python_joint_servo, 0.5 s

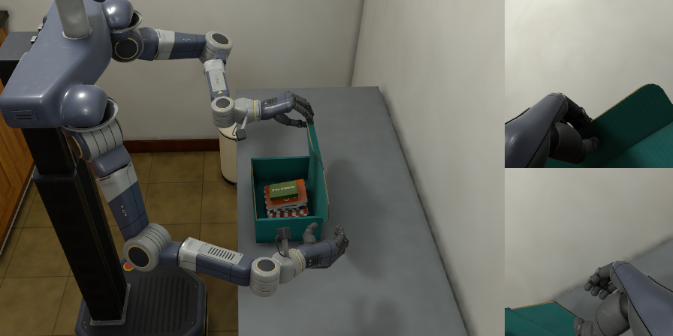R joints 48 36 -30 59 93 -60 -2, 623 -283 1032, 26 93 -26, 96 -27 1, 43, tips 15 18 124, 21 77 125, 4 76 125, -12 77 122, -28 79 109. L joints 20 68 -99 99 -26 -81 96, 600 8 1148, 82 -1 -57, -57 1 -82, 1, tips 15 -37 124, 21 -53 125, 4 -52 125, -13 -53 122, -28 -58 110. Torso joints 681. Base. Camera 415 -1113 2044, 2 72 -69, 100 -3 0
right.servo_j([0.845, 0.620, -0.522, 1.035, 1.621, -1.054, -0.027])
right.gripper.move(0.043)
right.move_thumb(0.015, 0.018, 0.124)
right.move_index(0.021, 0.077, 0.125)
right.move_middle(0.004, 0.076, 0.125)
right.move_ring(-0.012, 0.077, 0.122)
right.move_little(-0.028, 0.079, 0.109)
left.servo_j([0.353, 1.193, -1.728, 1.720, -0.452, -1.409, 1.668])
left.gripper.move(0.001)
left.move_thumb(0.015, -0.037, 0.124)
left.move_index(0.021, -0.053, 0.125)
left.move_middle(0.004, -0.052, 0.125)
left.move_ring(-0.013, -0.053, 0.122)
left.move_little(-0.028, -0.058, 0.110)
torso.move(0.681)
base.move(0.000, 0.000, 0.000)

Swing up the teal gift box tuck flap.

right.servo_j([0.842, 0.622, -0.522, 1.031, 1.622, -1.053, -0.027])
right.gripper.move(0.044)
right.move_index(0.021, 0.076, 0.125)
left.servo_j([0.343, 1.157, -1.754, 1.703, -0.507, -1.443, 1.702])
left.gripper.move(0.000)
left.move_thumb(0.015, -0.045, 0.121)
left.move_index(0.021, -0.050, 0.124)
left.move_middle(0.004, -0.051, 0.124)
left.move_ring(-0.012, -0.049, 0.121)
left.move_little(-0.026, -0.053, 0.109)
